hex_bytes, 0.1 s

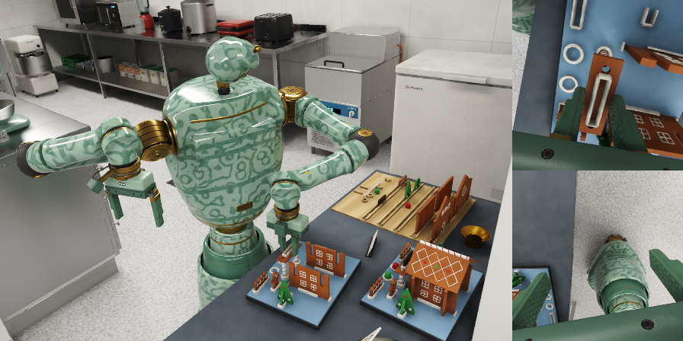R -334 549 847, 0 100 0, -92 0 38, 110. L 27 768 958, -1 100 0, 83 1 -56, 29. Base. Camera 871, -4 47 88, 100 9 0

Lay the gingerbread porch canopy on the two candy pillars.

80080080080080080000080080B81A800800800C43800800800
